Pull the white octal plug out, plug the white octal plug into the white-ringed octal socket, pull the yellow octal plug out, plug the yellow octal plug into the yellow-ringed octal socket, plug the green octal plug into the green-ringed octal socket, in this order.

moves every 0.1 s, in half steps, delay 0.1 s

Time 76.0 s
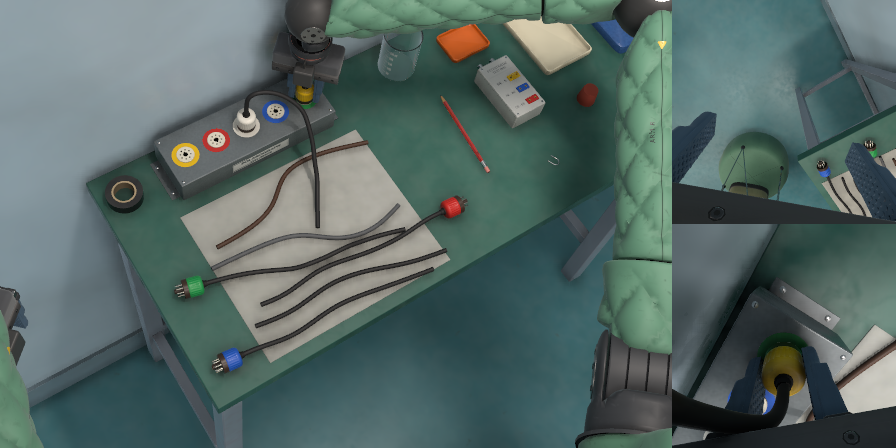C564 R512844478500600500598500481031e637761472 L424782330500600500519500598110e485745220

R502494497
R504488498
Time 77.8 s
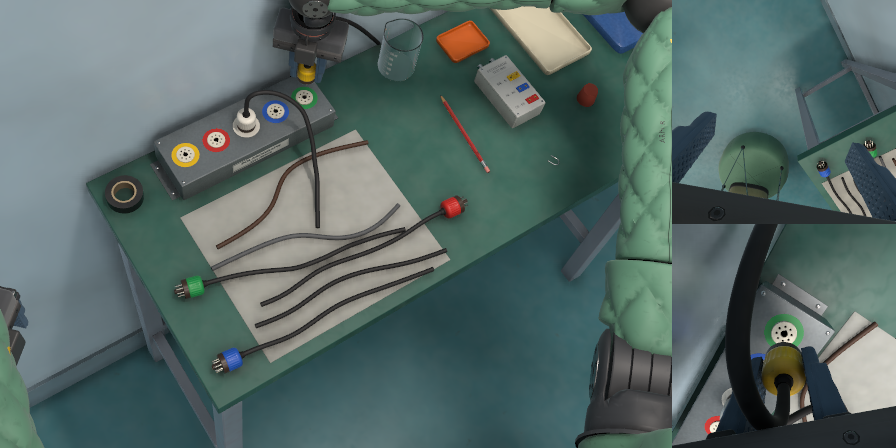C564 R512829478500600500598500481031e639756470 L424782330500600500519500598110e485745220

R500480490500460500500
R500472487500444500500
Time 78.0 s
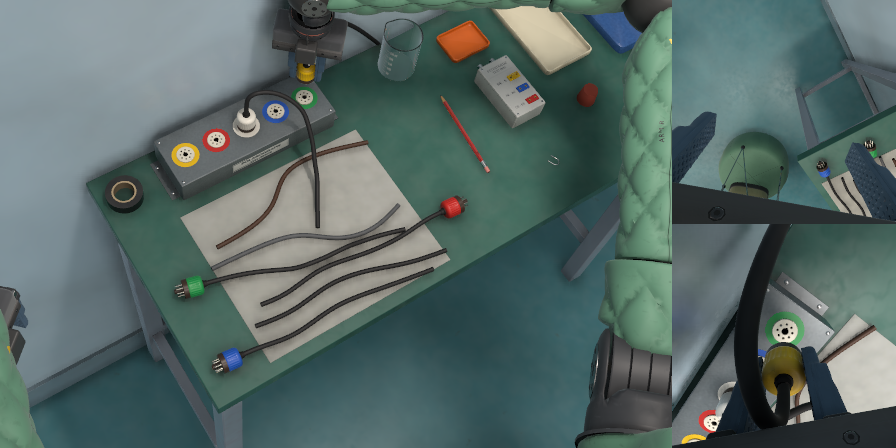C564 R512828477500600499600500491031e638756470 L424782330500600500519500598110e485745220

R497466483500430500500
R496462482502420501500
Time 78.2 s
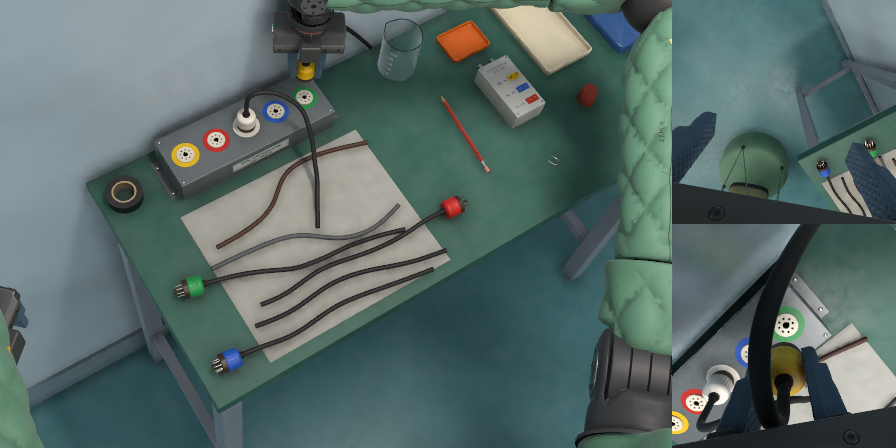C564 R511825476500600499599500514031e638757470 L424782330500600500519500598110e485745220

R494462481502414501500
R491462478500414500500
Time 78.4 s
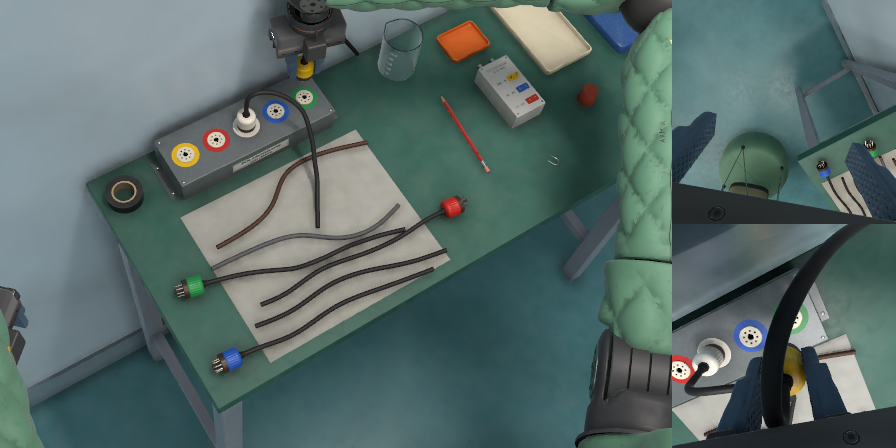C564 R510822474500600500590500543031e638758471 L424782330500600500519500598110e485745220

R477464471501418498500
R460466463501424498500
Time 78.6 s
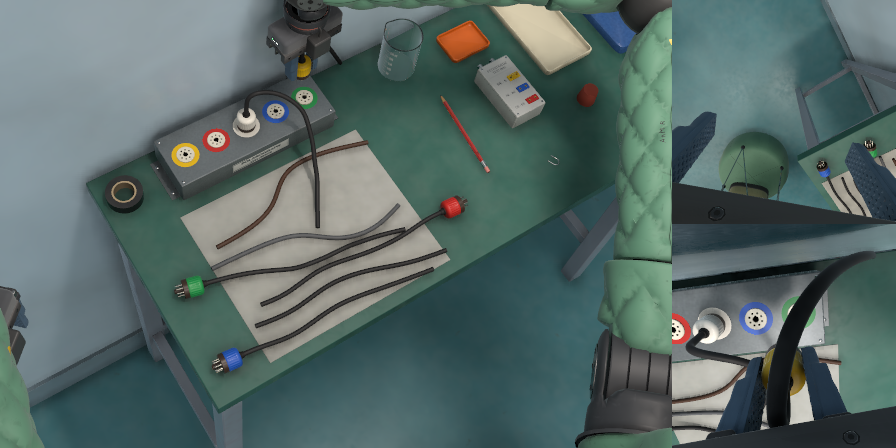C564 R509818472500600499572500569031e637757471 L424782330500600500519500598110e485745220

R438470449500432500500
R418476439499438502500 L501498496
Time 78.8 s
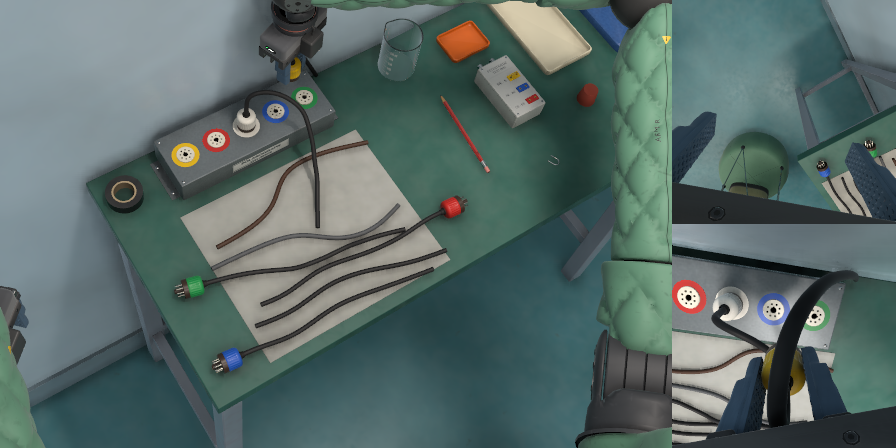C564 R504815468501600500551500586031e632753469 L424782330500600500519500598110e485745220

R406488435499452502500
R400500436500468503500
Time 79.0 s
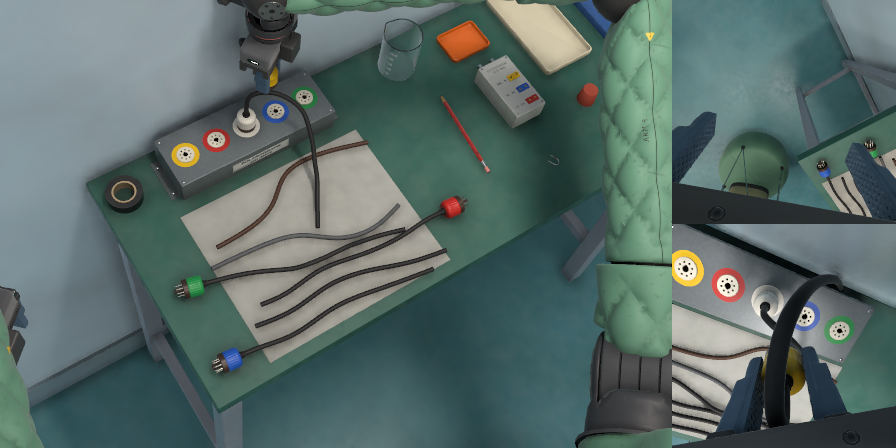C564 R494813461501600500531500595031e623747466 L424782330500600500519500598110e485745220

R399516438500480503500
R406530445
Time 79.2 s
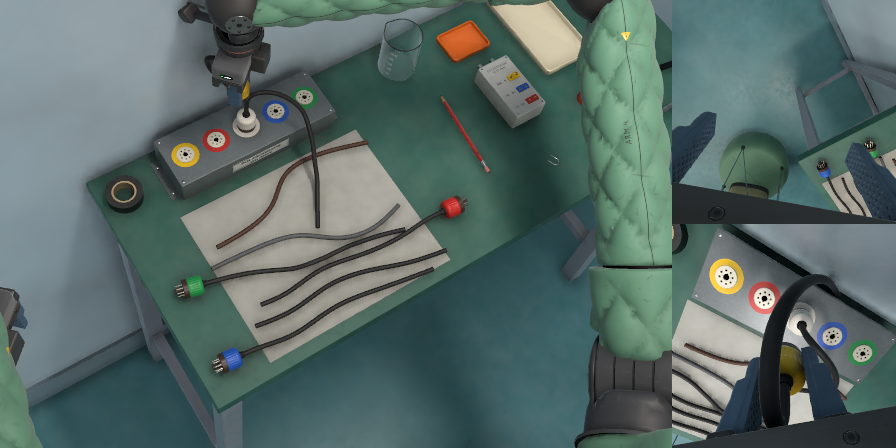C564 R483814454501600500521500598031e612742463 L423782330500600500519500598110e485745220

R421550456
R436568465
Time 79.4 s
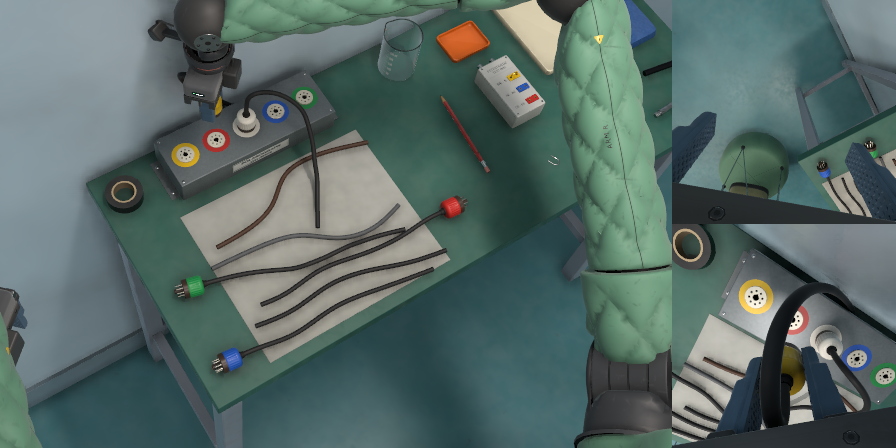C564 R473819449501600500519500598031e601739459 L424782330500600500519500598110e485745220

R460576480 L504496498
R477576491
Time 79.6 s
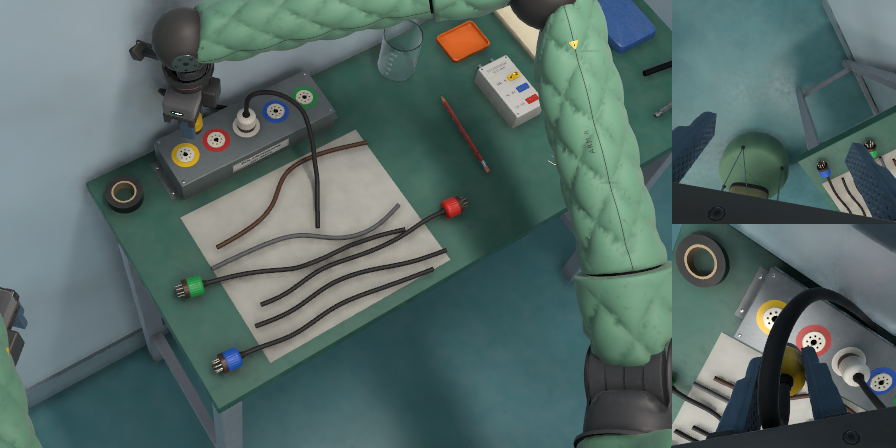C564 R467827446501600500519500598031e592739456 L423782330500600500519500598110e485745220

R490560497
R497540498
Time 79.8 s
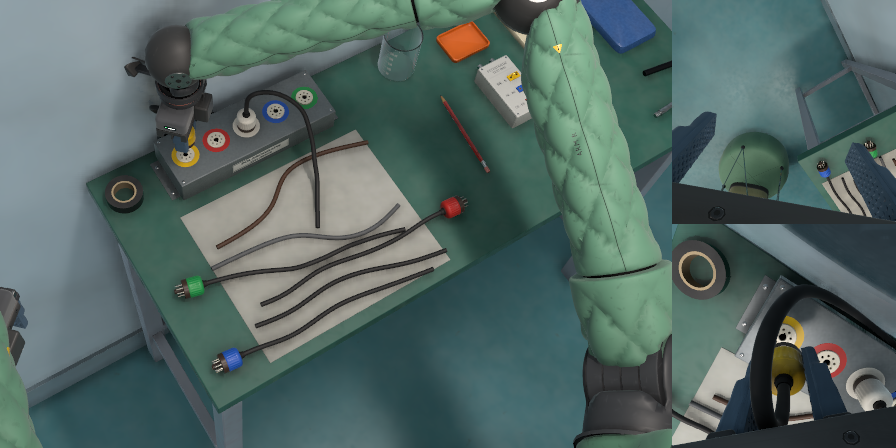C564 R464835445500600500519500598031e587742456 L424782330500600500519500598110e485745220

R501524498
R504514498
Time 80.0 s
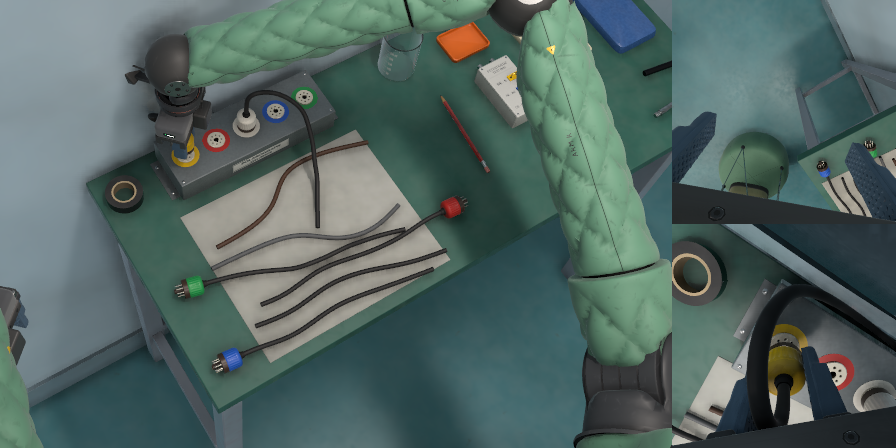C564 R464839445500600500520500598031e586743456 L424782330500600500519500598110e485745220

R504508498
R501506498
